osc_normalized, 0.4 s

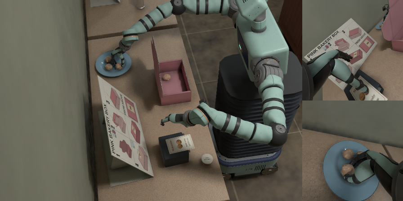R 730 -170 27, -1 34 -94, 80 -56 -21, 31, tips 13 18 104, 18 61 105, 3 62 104. L 506 366 181, 4 -24 -97, -96 26 -10, 81, tips 13 10 103, 18 -89 104, 3 -90 105. Base. Camera 643 1239 1496, -3 -61 -79, -99 12 -6

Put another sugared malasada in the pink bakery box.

[-0.096, 0.014, 0.398, -0.035, -0.016, -0.026, 0.61, -0.004, -0.031, 0.008, 0.000, 0.021, 0.005, 0.000, 0.000, 0.000, 0.000, 0.000, 0.000, 0.000, 0.000, 0.000, -1.00, 0.000, 0.000, 0.000, 0.000, 0.000, 0.000, 0.000, 0.000, 0.000, 0.000, 0.000, 0.000]
